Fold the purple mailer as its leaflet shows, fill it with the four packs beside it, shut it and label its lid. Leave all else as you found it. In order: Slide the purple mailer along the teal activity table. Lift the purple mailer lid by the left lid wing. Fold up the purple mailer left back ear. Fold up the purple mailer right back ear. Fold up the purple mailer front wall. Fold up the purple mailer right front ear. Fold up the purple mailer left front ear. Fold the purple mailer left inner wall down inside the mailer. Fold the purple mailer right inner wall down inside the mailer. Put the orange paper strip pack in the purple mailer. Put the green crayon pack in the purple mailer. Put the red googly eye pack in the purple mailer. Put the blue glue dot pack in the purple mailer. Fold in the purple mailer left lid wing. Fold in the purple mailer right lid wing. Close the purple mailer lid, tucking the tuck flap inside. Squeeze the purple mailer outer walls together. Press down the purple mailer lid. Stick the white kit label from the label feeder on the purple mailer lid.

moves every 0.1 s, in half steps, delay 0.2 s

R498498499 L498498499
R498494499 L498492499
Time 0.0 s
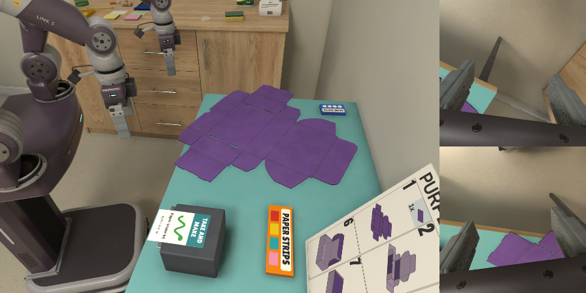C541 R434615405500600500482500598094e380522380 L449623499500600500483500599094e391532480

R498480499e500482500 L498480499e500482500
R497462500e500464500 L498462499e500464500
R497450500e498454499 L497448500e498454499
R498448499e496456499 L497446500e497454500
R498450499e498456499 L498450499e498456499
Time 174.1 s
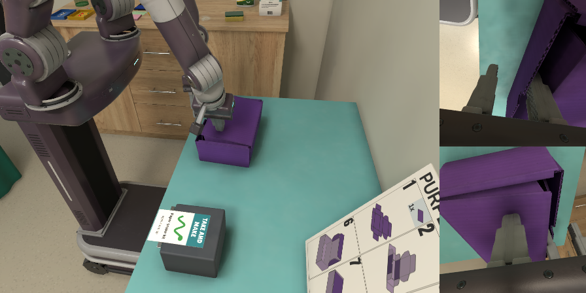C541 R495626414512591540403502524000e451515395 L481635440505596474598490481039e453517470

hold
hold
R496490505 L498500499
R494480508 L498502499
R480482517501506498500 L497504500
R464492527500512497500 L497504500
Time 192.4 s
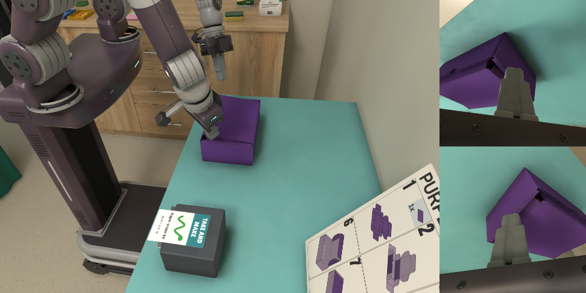C541 R491619399516594529433488574000e448505390 L495620470512592464584510554000e459504492

R521524593491436492500 L476486475514572477500
R513546571494452495500 L475488474514570477500
R507536542498472496500 L484490482509546486500
R501514514 L492494494504518495500
hold
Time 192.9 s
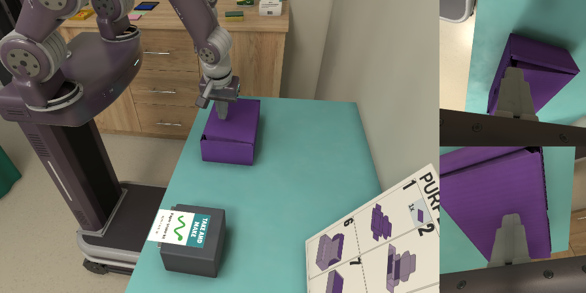C541 R497624424505597525403499522000e456510406 L489616464509595471599488491000e452499487

hold
L498500499
R497502500
R497508500
R497510500
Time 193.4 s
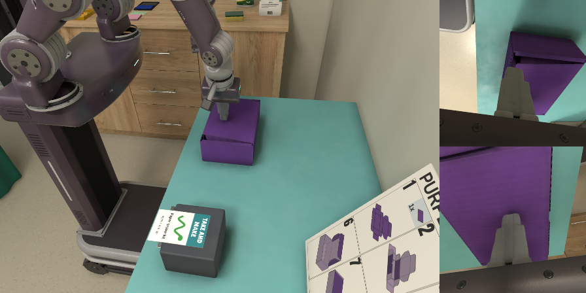C541 R497626425505597526402500518000e457512407 L488615463508596472598486483000e452499486

R497510500
R497508500 L497498500
R497508500
R497508500
R497508500
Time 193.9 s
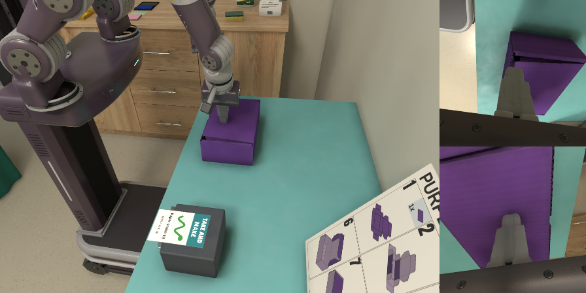C541 R497628426505597526402500518000e458513407 L488615463508596472598486483000e452499486

R498508499
R500508500
R500506500
R499506502
R497506500
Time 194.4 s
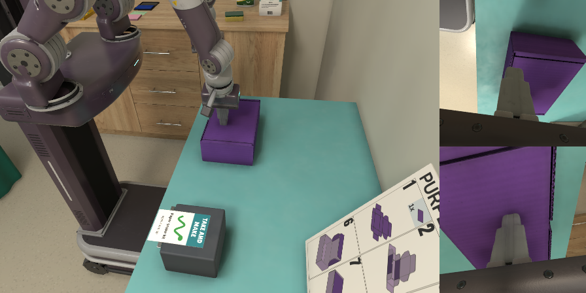C541 R497630426504597526402500518000e459515407 L488615463508596472598486483000e452499486

R498506499
R498508499
hold
R498500499
hold
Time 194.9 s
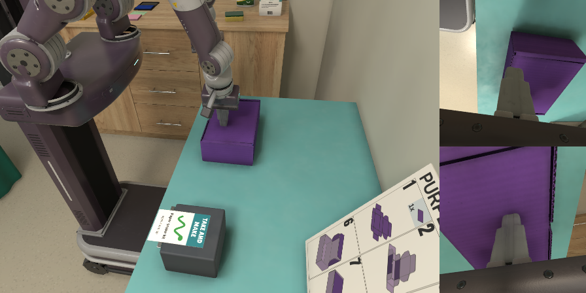C541 R497631426505597526402500518000e460515407 L488615463508596472598486483000e452499486

hold
hold
hold
hold
R499496502 L500498500500500497500
R499490502 L503496500499500492500
